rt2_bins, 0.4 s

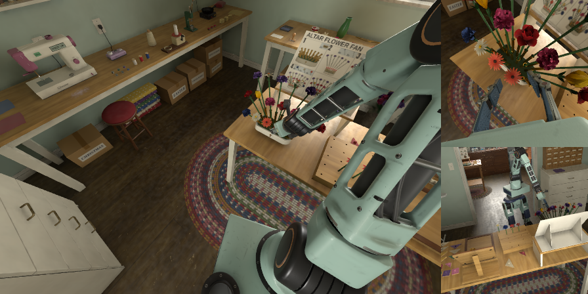R 567 46 205, 63 4 -77, 51 -77 38, 68. Base. Camera -12 158 787, 54 18 -82, 32 -95 0

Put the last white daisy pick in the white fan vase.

0 90 74 137 139 141 95 122 128 128 128
